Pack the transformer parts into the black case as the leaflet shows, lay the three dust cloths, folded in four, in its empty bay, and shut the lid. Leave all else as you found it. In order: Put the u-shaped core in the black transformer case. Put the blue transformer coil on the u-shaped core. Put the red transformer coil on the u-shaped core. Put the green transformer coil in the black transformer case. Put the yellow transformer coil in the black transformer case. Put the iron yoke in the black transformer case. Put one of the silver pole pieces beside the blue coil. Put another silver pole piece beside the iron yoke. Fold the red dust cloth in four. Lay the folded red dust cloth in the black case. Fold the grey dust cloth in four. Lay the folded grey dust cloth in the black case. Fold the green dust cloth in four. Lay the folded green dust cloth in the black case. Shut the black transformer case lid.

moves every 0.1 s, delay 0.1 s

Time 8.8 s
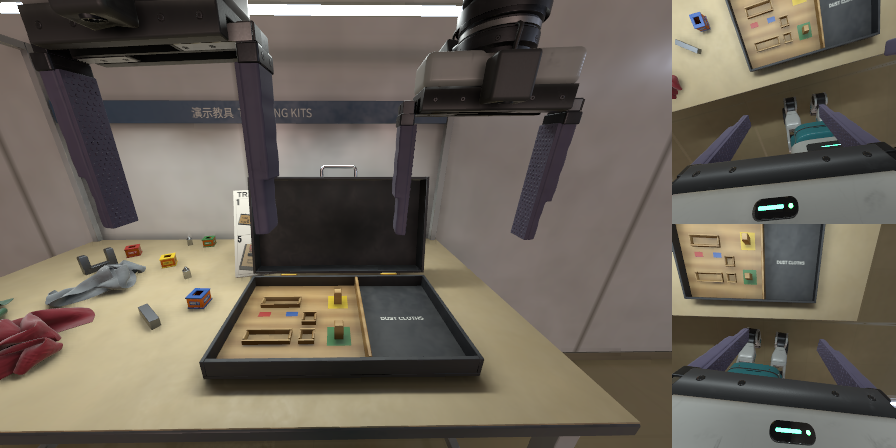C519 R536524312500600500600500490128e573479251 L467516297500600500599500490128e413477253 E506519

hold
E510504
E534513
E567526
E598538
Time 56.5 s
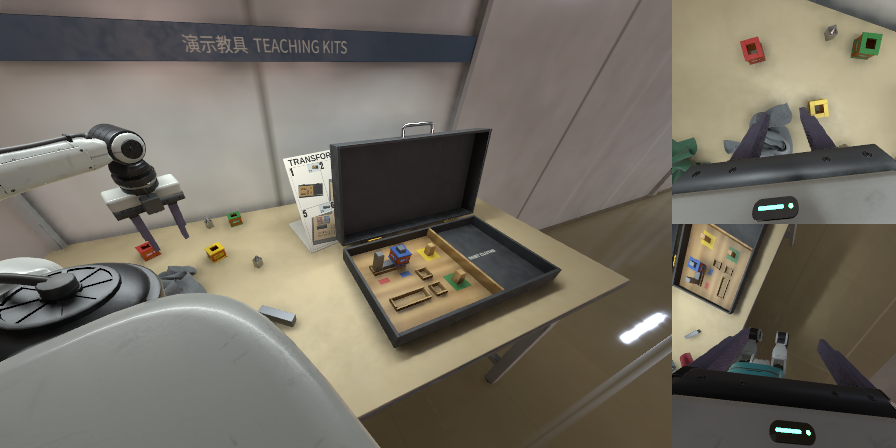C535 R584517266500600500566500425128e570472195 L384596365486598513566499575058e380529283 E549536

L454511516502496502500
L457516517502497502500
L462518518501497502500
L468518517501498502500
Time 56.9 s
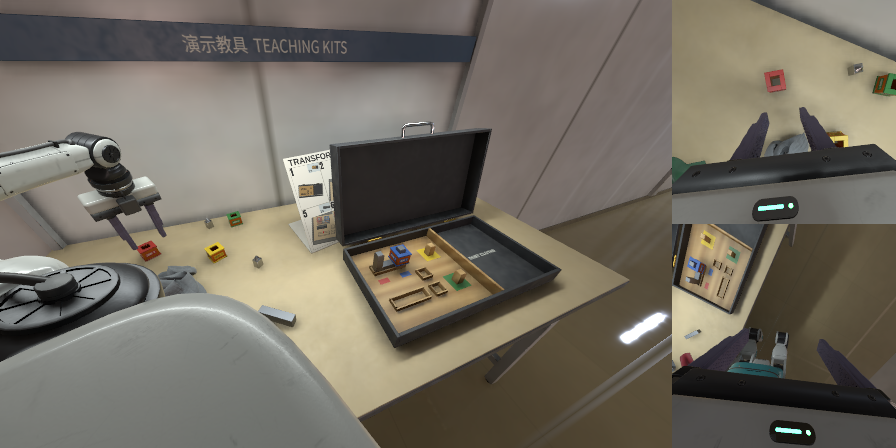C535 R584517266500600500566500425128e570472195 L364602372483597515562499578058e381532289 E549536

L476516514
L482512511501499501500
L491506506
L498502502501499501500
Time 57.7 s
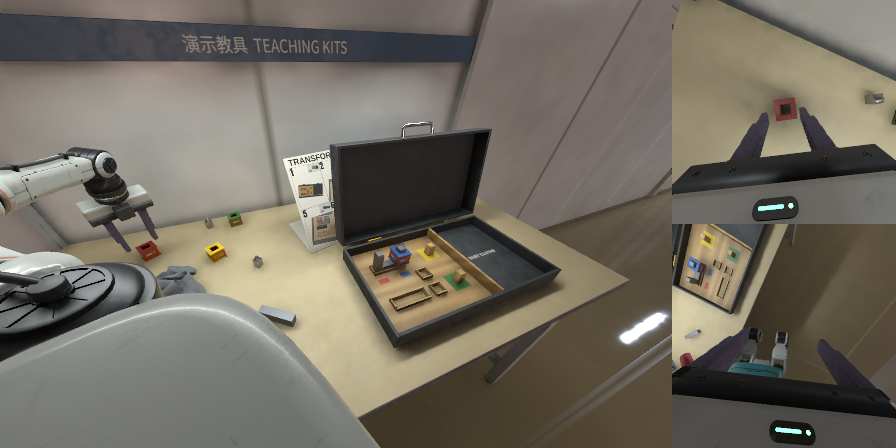C535 R584517266500600500566500425128e570472195 L353609378480597515560499580058e382535295 E549536

L497520507
L496520505
L495520504
L496519503
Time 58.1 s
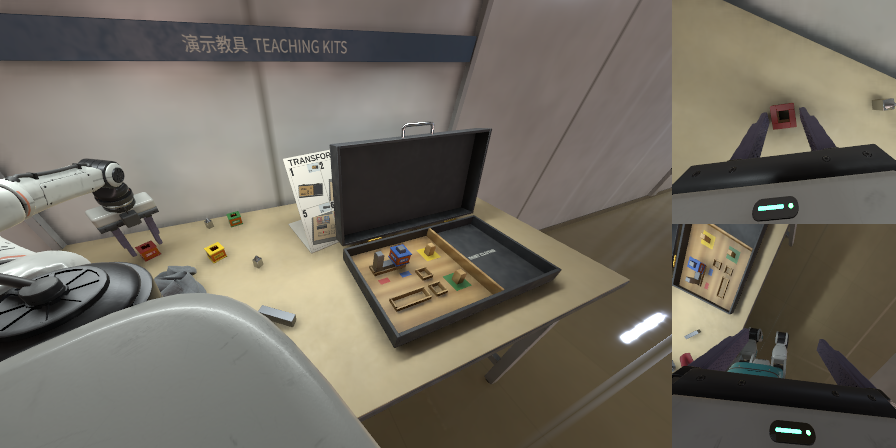C535 R584517266500600500566500425128e570472195 L351617381480597515560500580058e384539299 E549536

L498512501
L499504500
hold
hold
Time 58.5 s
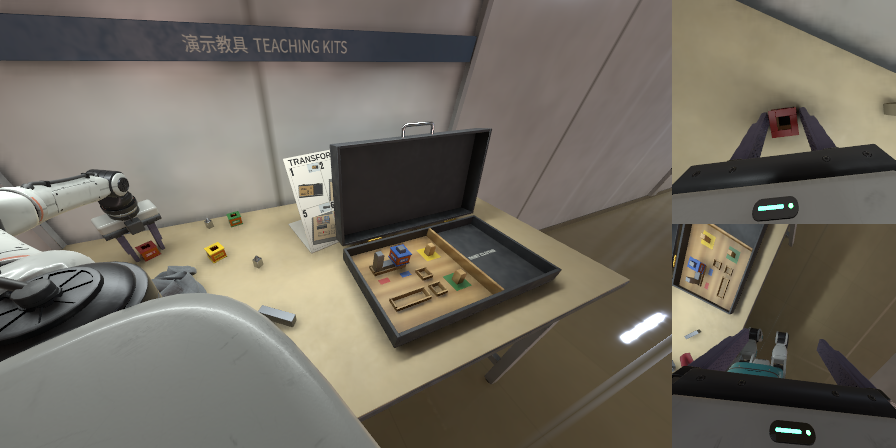C535 R584517266500600500566500425128e570472195 L351622381480597515560499580058e384540300 E549536

L500500500500500500494
hold
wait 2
L500500500500500500494
hold
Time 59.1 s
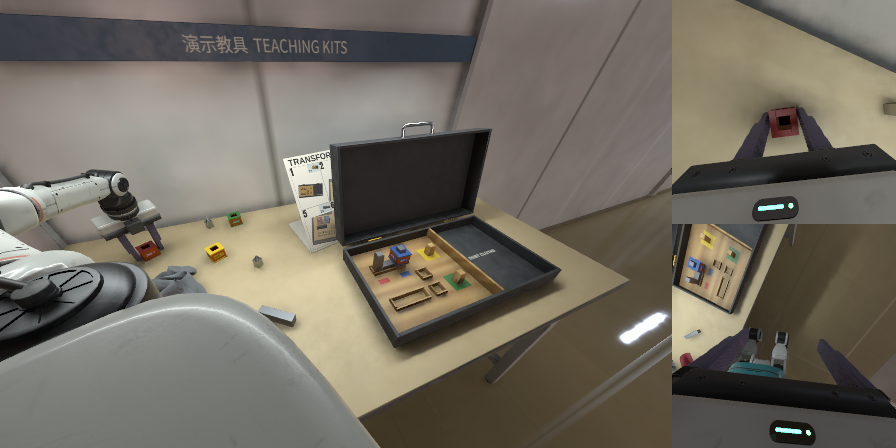C535 R584517266500600500566500425128e570472195 L351622381480597515560499580045e384540300 E549536

L500500500500500500494
hold
hold
hold
L501488500500500500494
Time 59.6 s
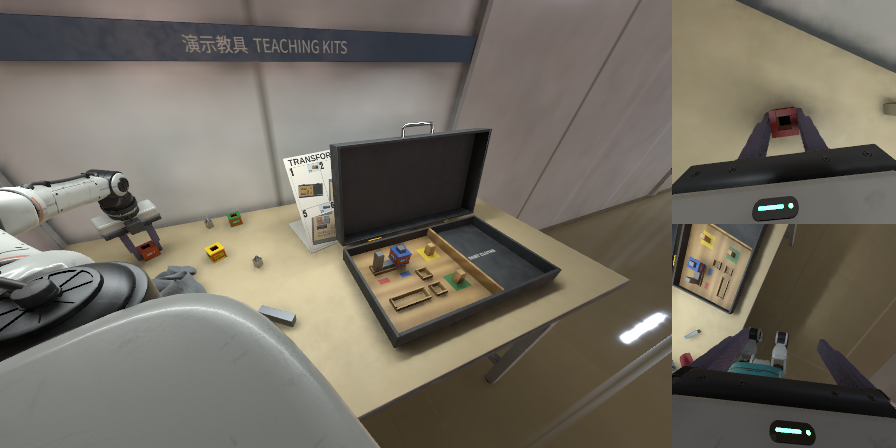C535 R584517266500600500566500425128e570472195 L351622381480597515560499580044e384540300 E549536

L503476498
L508464495e495491489
L515458492500501500500
L526464488500503500500
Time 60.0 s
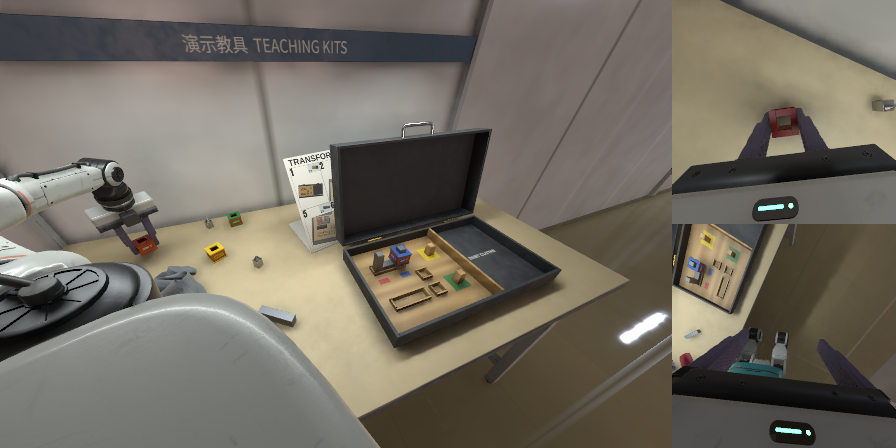C535 R584518266500600500566500425128e570472195 L353611380480597516560499580044e382536295 E549536

L535473484500504500500
L540479482500504499500
L542483482499504499500
L544487483499504499500
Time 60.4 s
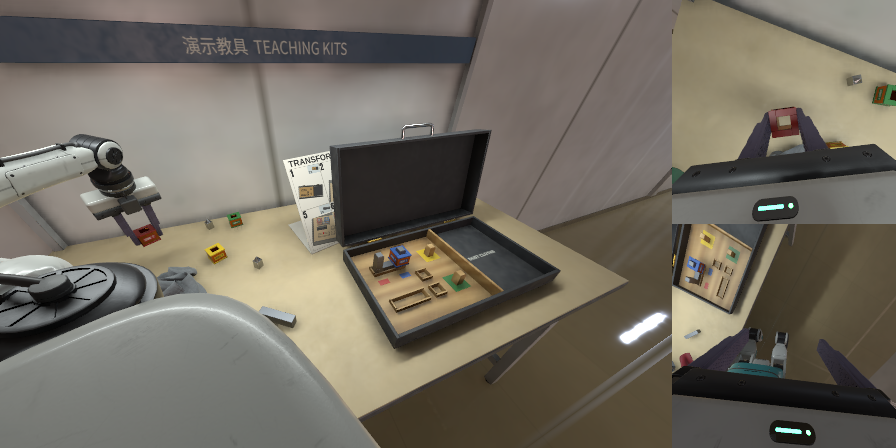C535 R584518266500600500566500425128e570472195 L369599373481597517565499576044e380531285 E549536

L546490484500504499500
L548492486500505499500
L548494487499505499500
L549495488499505499500
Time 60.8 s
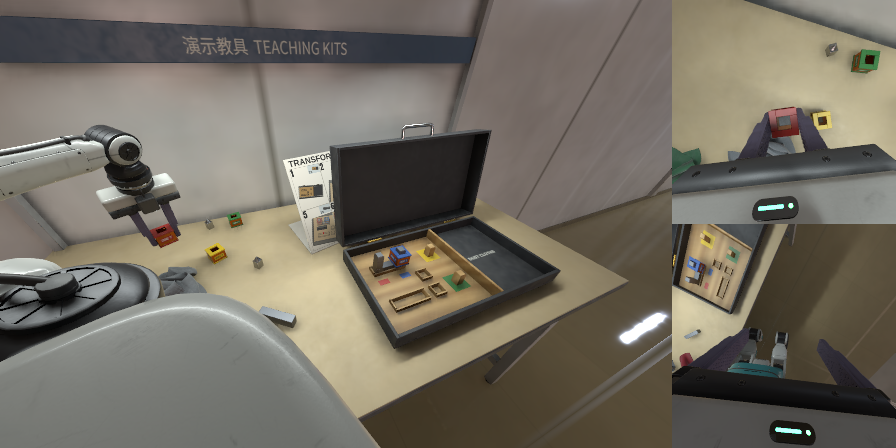C535 R584518266500600500566500425128e570472195 L389594366482597518570499572044e380529282 E549536

L549496490500505499500e502502508
L549496490499505499500
L549496491499505499500
L549496493500505500500
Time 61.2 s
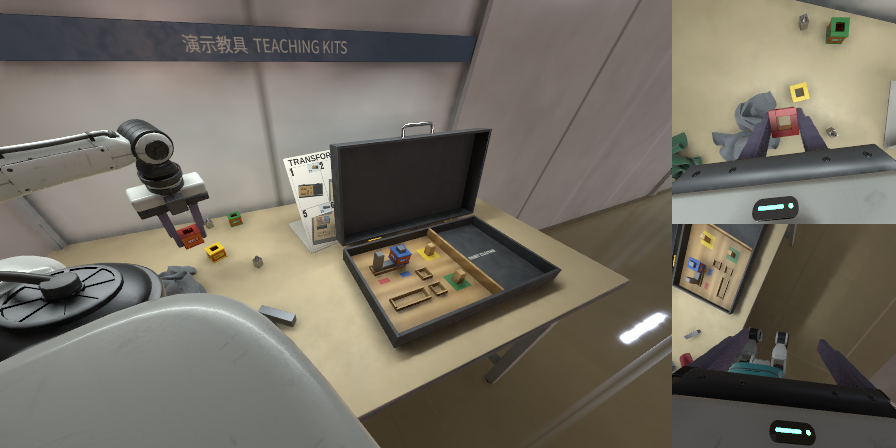C535 R584517266500600500566500425128e570472195 L411591361484597519575500566044e381527287 E549536

L549496493500505500500
L549497494500505499500e509504529
L549498495500505499500e511508533
L550498496500505499500
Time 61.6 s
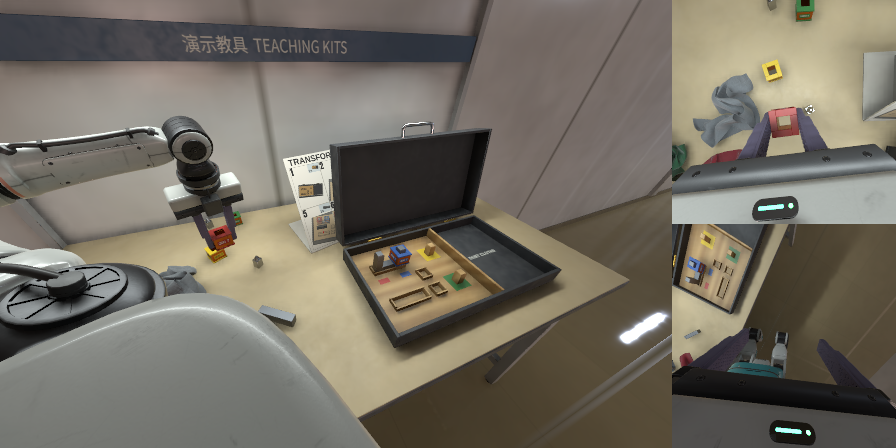C535 R584517266500600500566500425128e570472195 L432590358485597520580500561044e385529300 E549536

L550498497500505500500
L549499498499506500500
L549499500499506499500
L550500501500505499500
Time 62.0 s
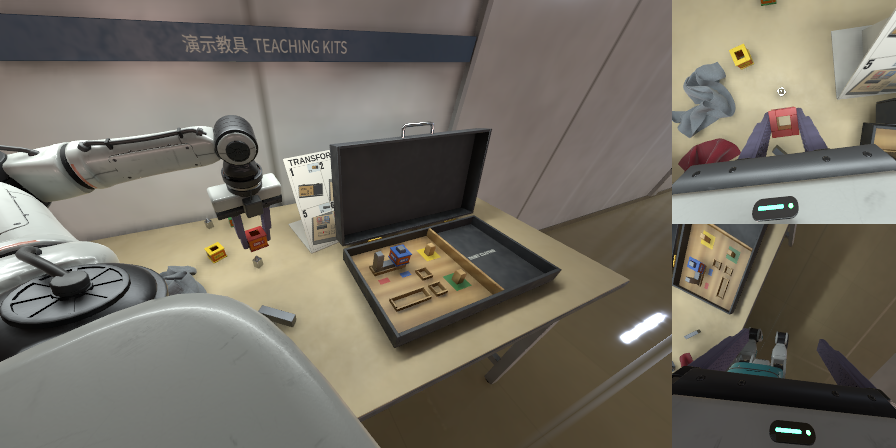C535 R584517266500600500566500425128e570472195 L454590357487597521584500554044e395533318 E549536

L550501501501505500500
L549501503501506500500
L549501504500506499500
L549502504500506499500
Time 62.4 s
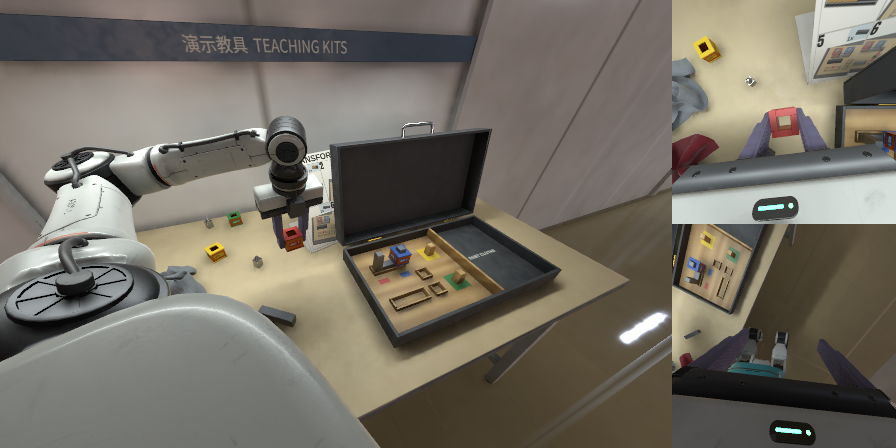C535 R584517266500600500566500425128e570472195 L476590358489597522589500546044e414541335 E549536

L549502504501506499500e544512523
L550502504501506500500e546509520
L549503505500505500500
L549504505500504499500e545505512
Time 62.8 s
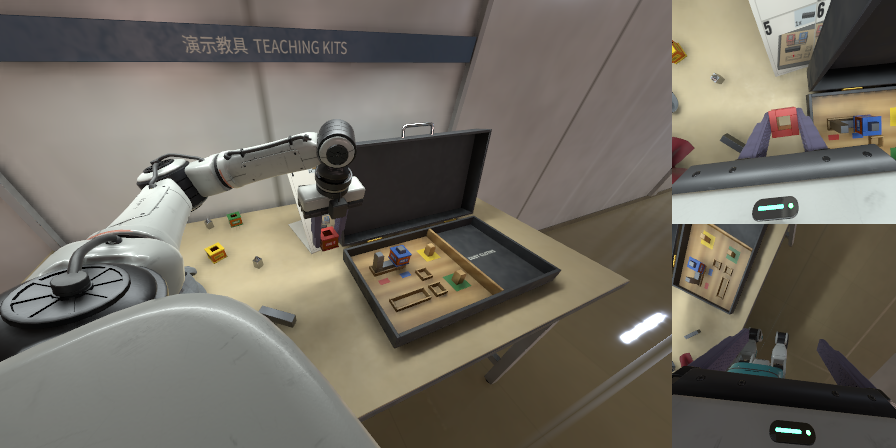C535 R584517266500600500566500425128e570472195 L498592360490597523592500539044e435546344 E549536

L548506505501503499500e543497509
L544507505501502499500e538493506
L538508505e533495503
L530508504
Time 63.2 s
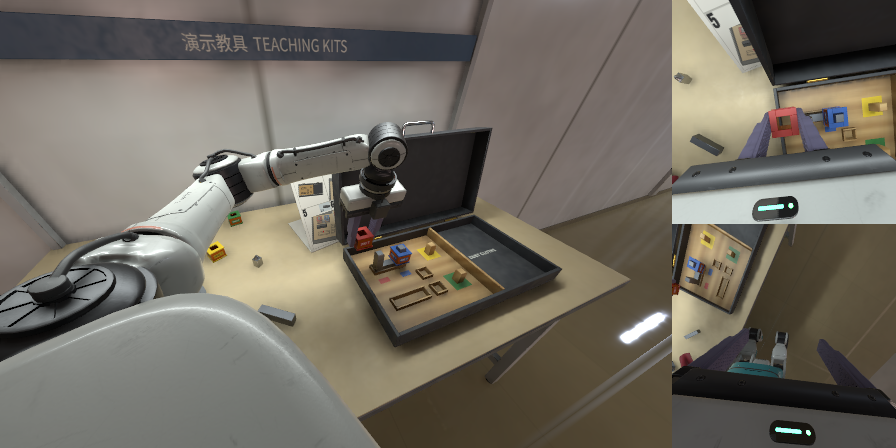C535 R584516266500600500566500425128e570472195 L519594363491597524594500535044e452544347 E549536

L522507503
L512504502
hold
hold
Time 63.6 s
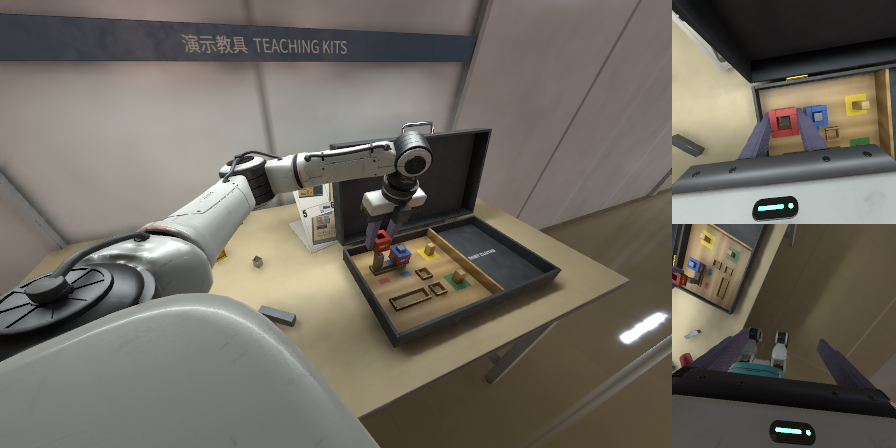C535 R584517266500600500566500425128e570472195 L527597364492597524594499535044e458545347 E549536

hold
L501501497
L502502495
L502503495
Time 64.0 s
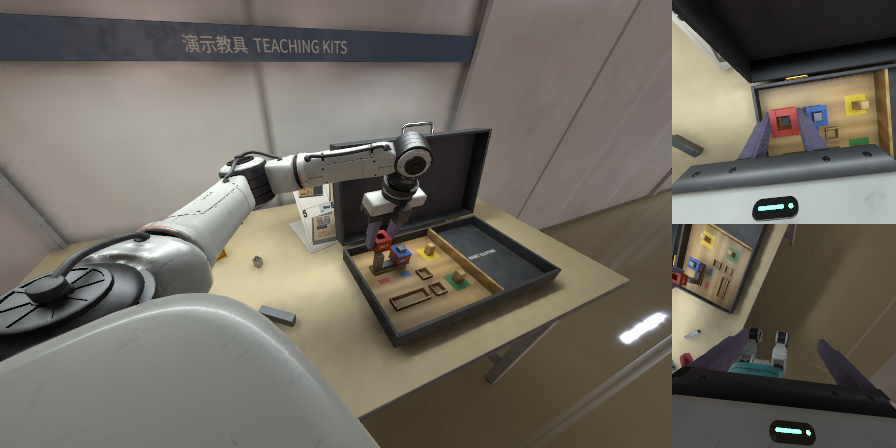C535 R584517266500600500566500425128e570472195 L527597363492597524594499535044e458545347 E549536

L502504496
L501505498
L501505499
L500503500
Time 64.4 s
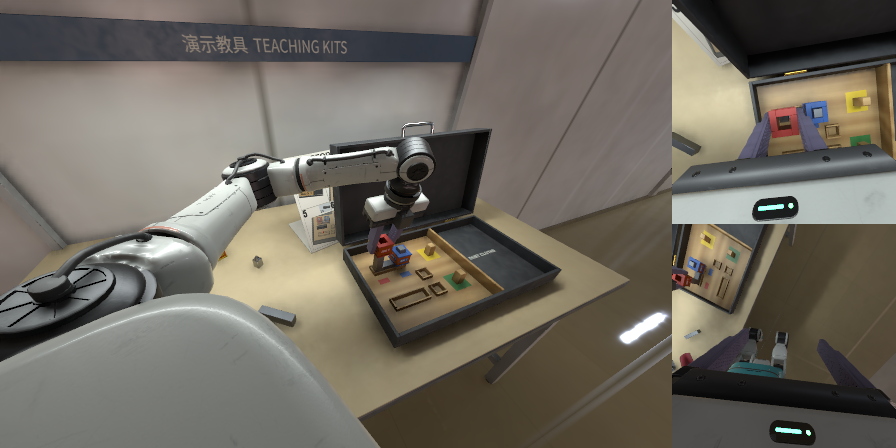C535 R584517266500600500566500425128e570472195 L528599362492597524594499535044e459546347 E549536

L500501500
hold
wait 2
L499501500
L499503499
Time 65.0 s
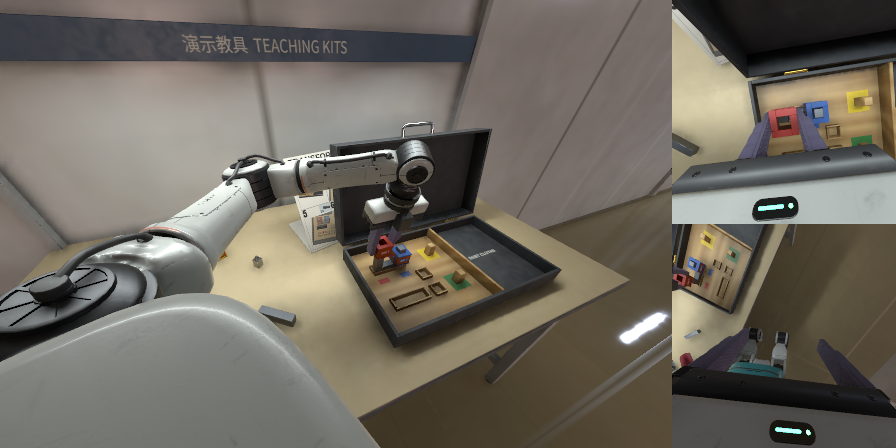C535 R584517266500600500566500425128e570472195 L528600362492597524594499535044e459546347 E549536

L499504499
L499504500
L500505500
L500505500
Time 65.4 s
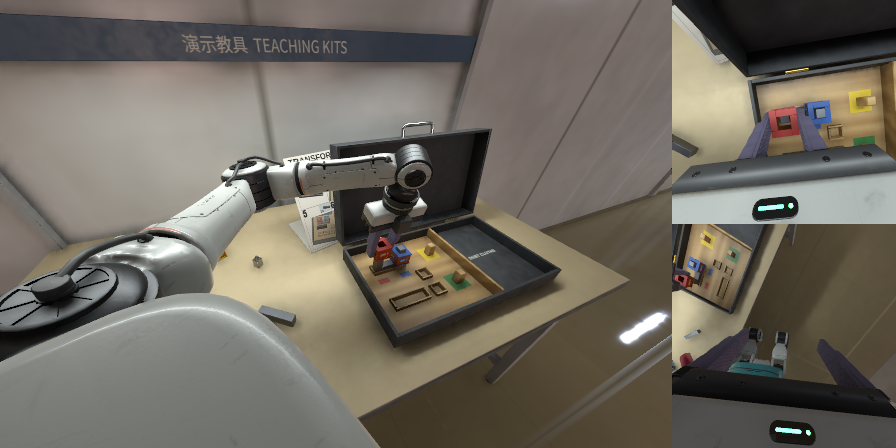C535 R584517266500600500566500425128e570472195 L527602362492597524594499535044e458547347 E549536

L500505499
L500505499
L500505499
L500504499
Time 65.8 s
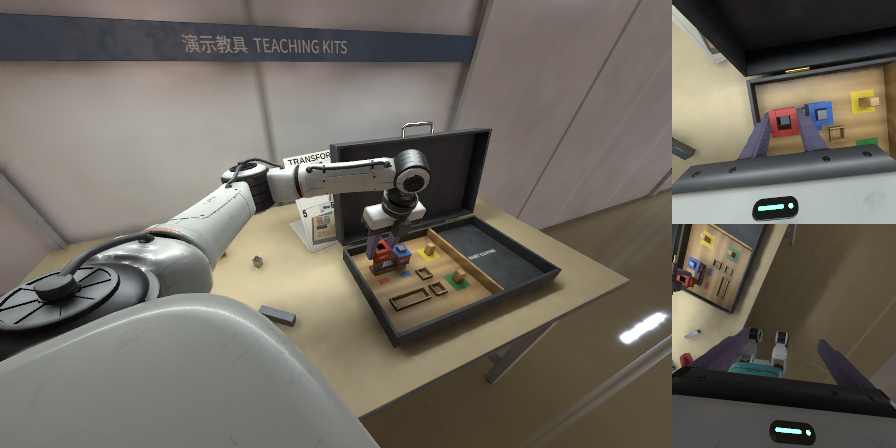C535 R584517266500600500566500425128e570472195 L527605362492597524594499535044e458548347 E549536

L500504499
L500505499
L500505500
L500505500
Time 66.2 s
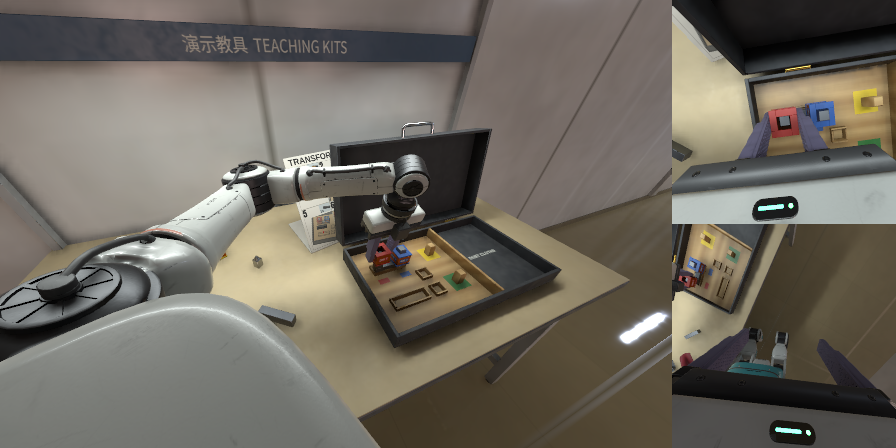C535 R584517266500600500566500425128e570472195 L527607361492597524594499535044e458549347 E549536

L500505499
L500504499
L500504499
L500505499
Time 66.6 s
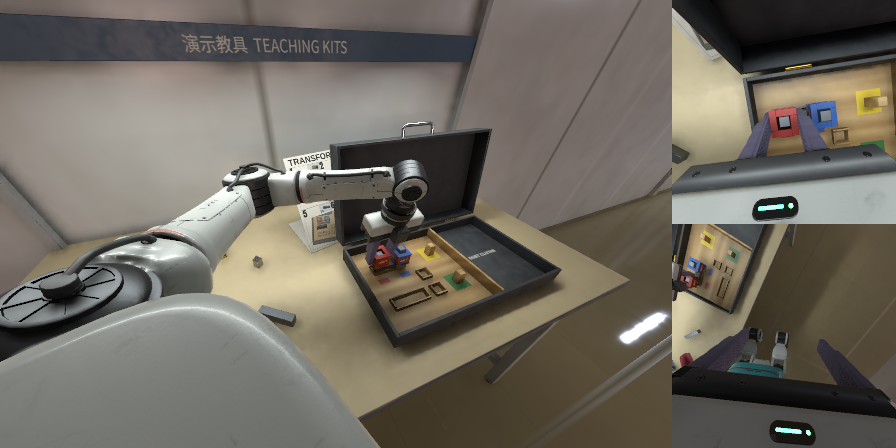C535 R584517266500600500566500425128e570472195 L527609362492597524594499535044e458550347 E549536

L500505499
L500505499
L500504499
L500504499
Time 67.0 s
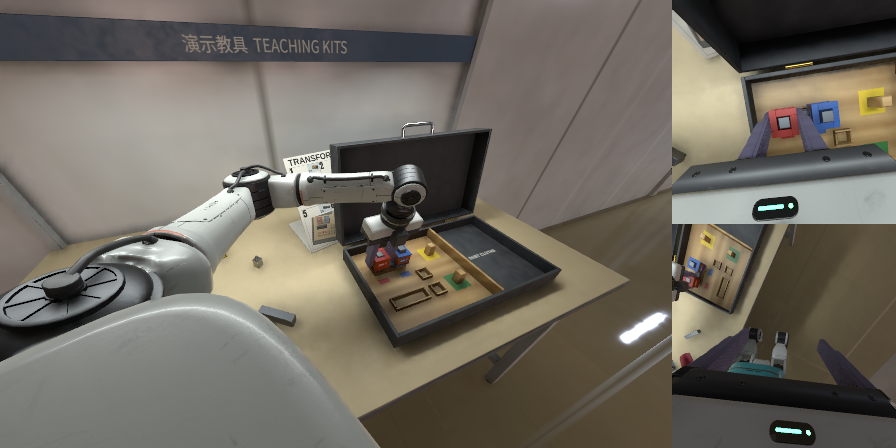C535 R584517266500600500566500425128e570472195 L527611362492597524594499535044e458551347 E549536

L500505499
L500505499
hold
hold
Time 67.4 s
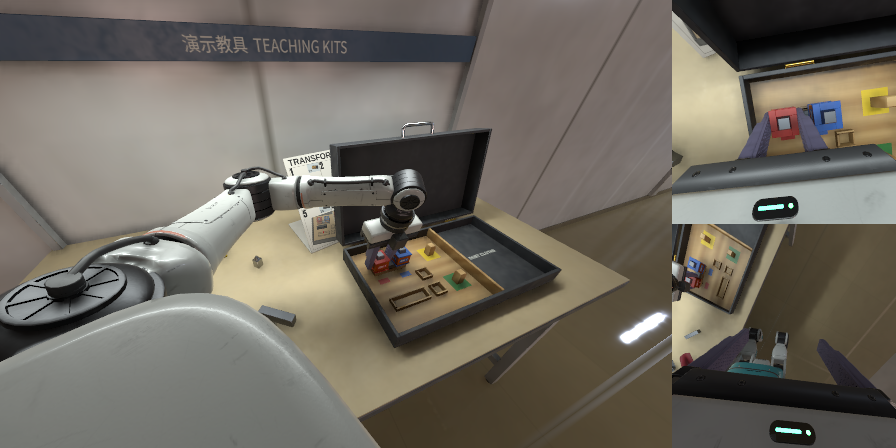C535 R584517266500600500566500425128e570472195 L527613362492597524594499535044e458552347 E549536

hold
L500500500500500500500
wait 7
L500500500500500500511
hold
hold
hold
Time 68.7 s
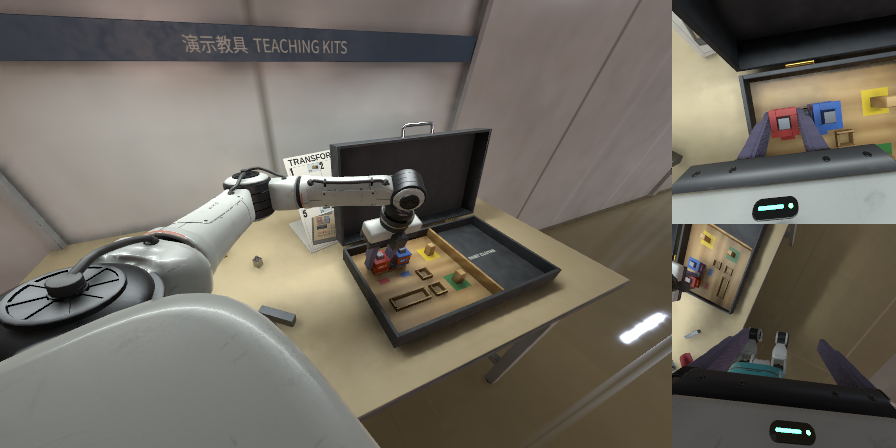C535 R584517266500600500566500425128e570472195 L527613362492597524594499535055e457552346 E549536

hold
hold
L500489498
L500478497
L496467496
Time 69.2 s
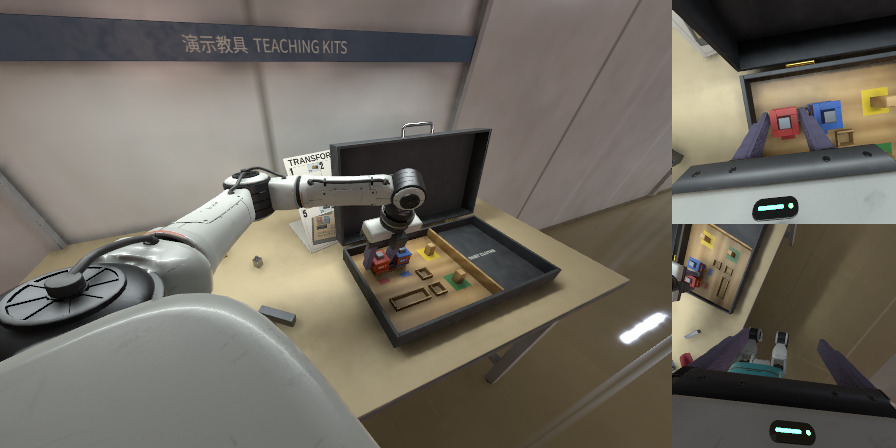C535 R584517266500600500566500425128e570472195 L527610361493597524594498535055e458550347 E549536

L489463495500499500500
L474470493
L460482492499498501500
L453491492499498501500
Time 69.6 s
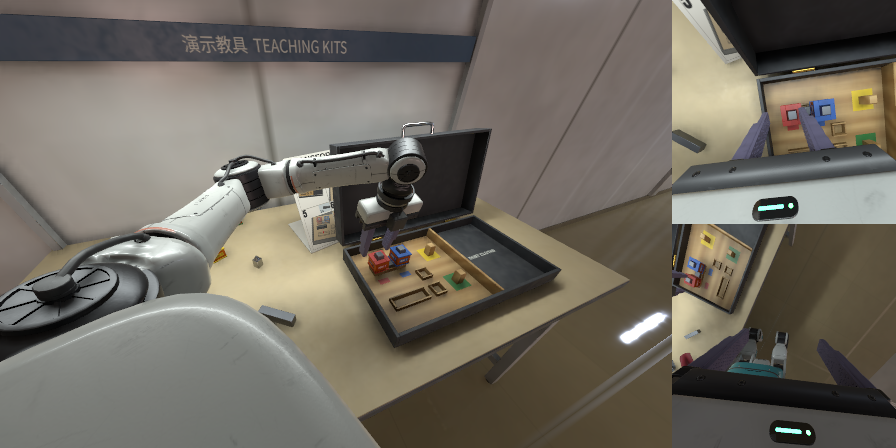C535 R584517266500600500566500425128e570472195 L519596358493597524593498536055e448546347 E549536

L452497492499498501500
L451500494500498501500
L451500497501498501500
L451500499500497501500
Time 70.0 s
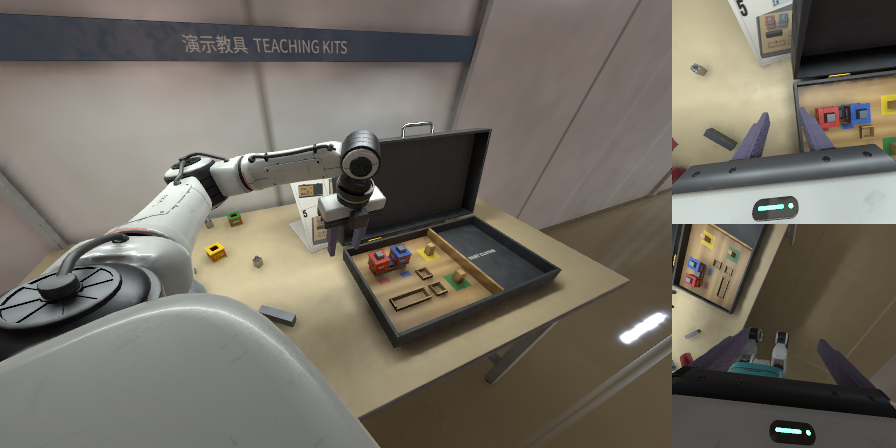C535 R584517266500600500566500425128e570472195 L498595356491597524592498539055e427544342 E549536

L451500501500497501500
L452500504500498501500
L452500505500498501500
L452500507501498501500
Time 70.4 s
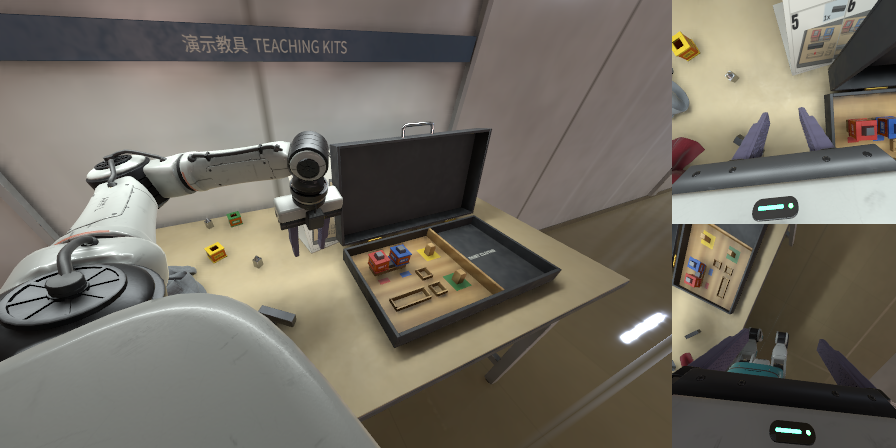C535 R584517266500600500566500425128e570472195 L476595356490596525591499542055e407538330 E549536

L452500509501498501500e463490465
L453500512501498501500
L454500515501497501500
L454500518501497502500
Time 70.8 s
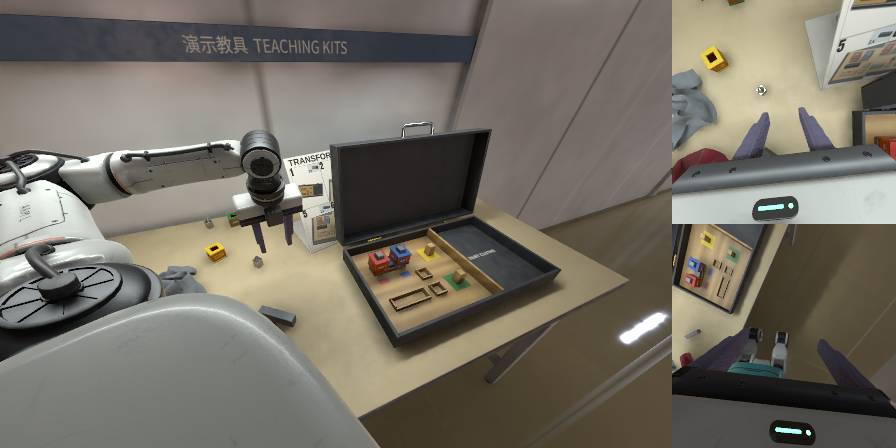C535 R584517266500600500566500425128e570472195 L455595361488596526589499545055e392534314 E549536

L456501521501497501500
L459502525502498501500
L461503529503498502500e494499488
L464505533502498502500e498501496
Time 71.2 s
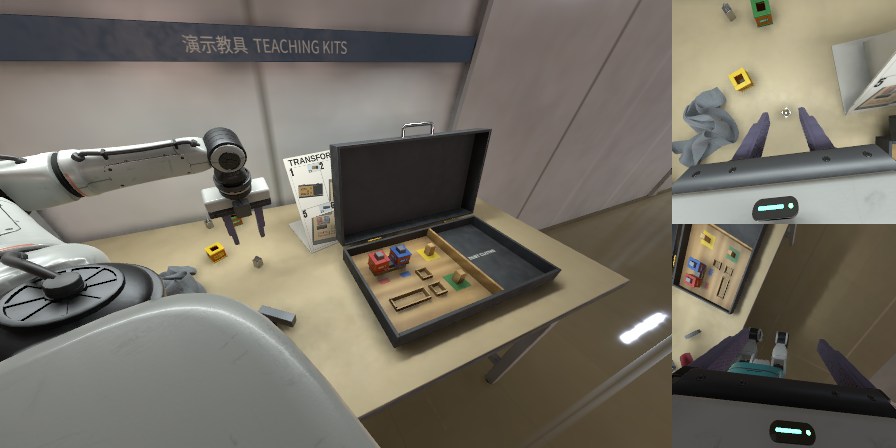C535 R584517266500600500566500425128e570472195 L436595371486595527588499548055e387532305 E549536

L467505536502498501500e501501502
L469507536502498501500e503501506
L471508538503498501500e505503510
L473509540503498502500
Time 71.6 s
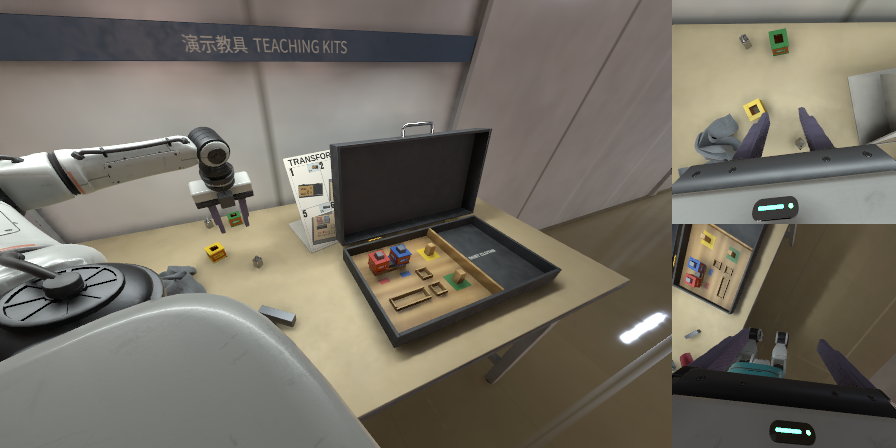C535 R584517266500600500566500425128e570472195 L421598387484594529586499551055e388532307 E549536

L476509541
L479510542502498501500
L482511543503498501500
L485513540
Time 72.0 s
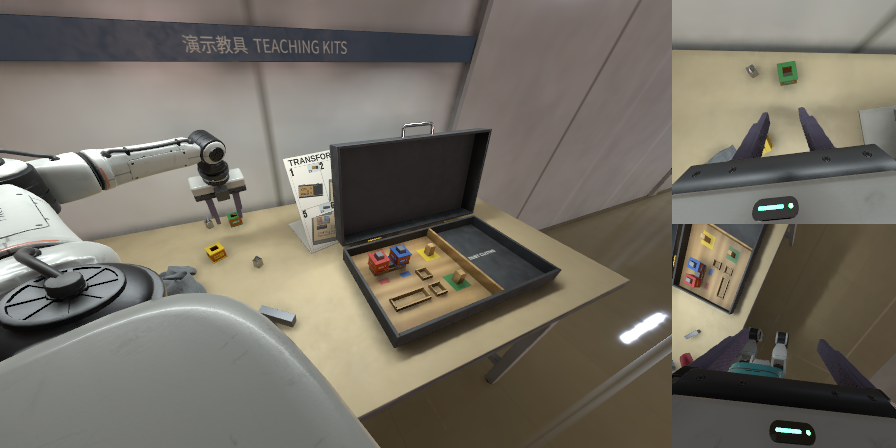C535 R584517266500600500566500425128e570472195 L410602405481593531585499553055e394535317 E549536

L488513535502499501500
L492511528
L495509521
L499505512501500501500
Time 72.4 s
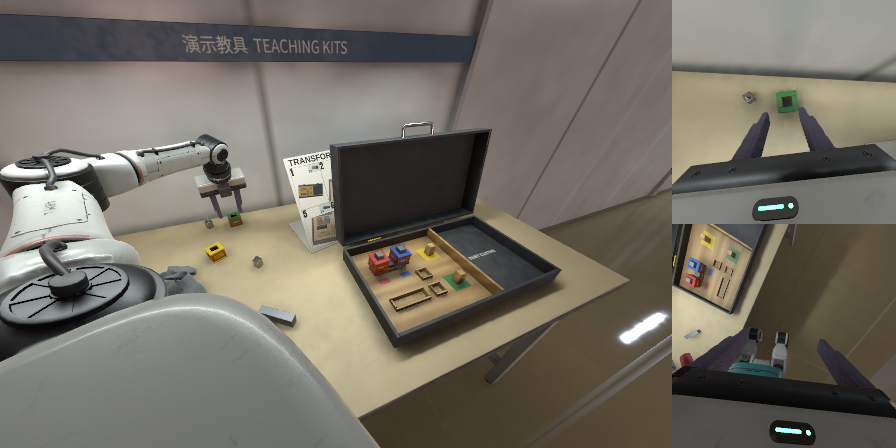C535 R584517266500600500566500425128e570472195 L405608419480593532584499554055e401538325 E549536

L501501504
hold
hold
L500500500
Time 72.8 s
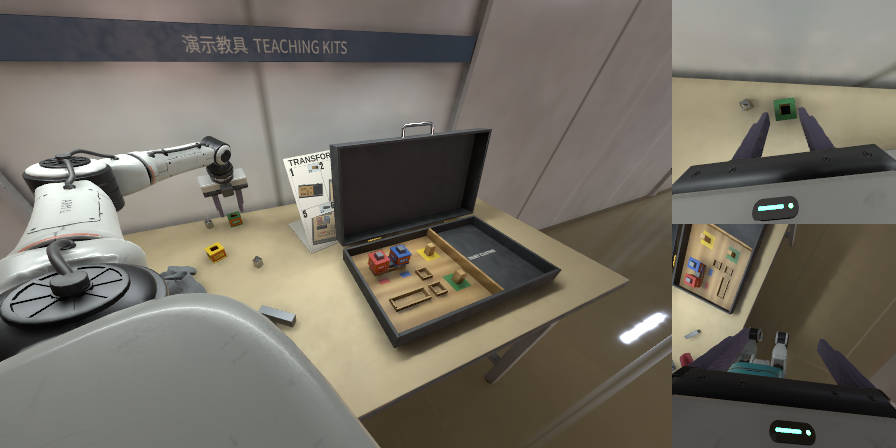C535 R584517266500600500566500425128e570472195 L405608421479592533584500554055e402538326 E549536

hold
L500502501
L500509503
L500516506
L500520507
